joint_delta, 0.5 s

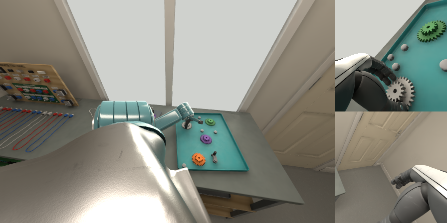R joints 120 26 -61 98 80 -114 66, 459 -111 506, 0 0 -100, 100 0 0, 96, tips 15 -12 123, 21 106 124, 4 106 125. L joints -6 30 20 114 6 -83 48, 375 511 26, 1 0 -100, -58 -82 0, 48, tips 15 -16 124, 24 -78 125, 6 -79 126. Torso joints 314. Base. Head 71 42. Camera 93 79 577, 24 71 -66, 95 -32 0

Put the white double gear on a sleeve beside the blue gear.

L500500500499501500500472t502483497i499511498m500511498 B500500500
